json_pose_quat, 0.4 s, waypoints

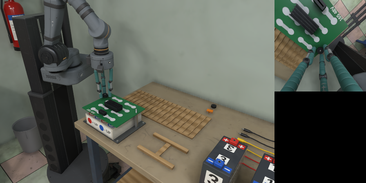R 348 -111 96, 0 0 -100, -39 -92 0, 33. Base. Camera 816 -867 563, -33 82 -46, 93 37 0
{"arm": {"position": [0.348, -0.111, 0.096], "rotation": [0.000, -0.980, 0.198, 0.002], "gripper": 0.033}, "base": [0.000, 0.000, 0.000]}

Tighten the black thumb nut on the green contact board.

{"arm": {"rotation": [0.000, -0.975, 0.220, 0.002], "gripper": 0.014}}
